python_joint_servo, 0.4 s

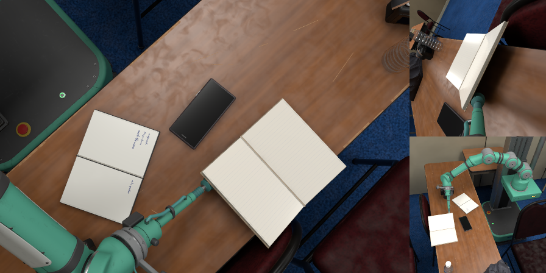R joints 96 53 14 61 36 80 -93, 235 -702 35, 79 -8 -61, -54 -57 -62, 40. Torso joints 439. Camera 227 -681 898, 8 6 -100, 73 -68 1
arm.servo_j([1.668, 0.925, 0.248, 1.070, 0.632, 1.394, -1.630])
arm.gripper.move(0.040)
torso.move(0.439)

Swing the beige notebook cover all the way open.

arm.servo_j([1.641, 0.912, 0.245, 1.079, 0.560, 1.293, -1.533])
